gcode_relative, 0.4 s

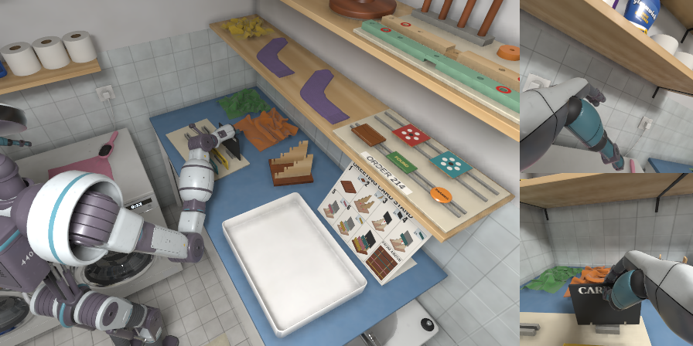R 817 -311 156, 64 15 -75, 53 -80 30, 0, tips 25 65 146, 30 84 156, 6 86 155. L 501 545 292, 83 -42 -37, -54 -75 -37, 119, tips 21 14 152, 30 -130 154, 6 -130 154. Base. Camera -379 -734 1201, 67 14 -72, 20 -98 0

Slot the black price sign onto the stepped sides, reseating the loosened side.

T1 G91 G1 X0.2 Y0.1 Z10.1
T1 M100 (thumb) 0.2 6.5 -1.8
T1 M100 (index) 0.2 -1.3 0.1
T1 M100 (middle) 0.6 -2.1 -1.0
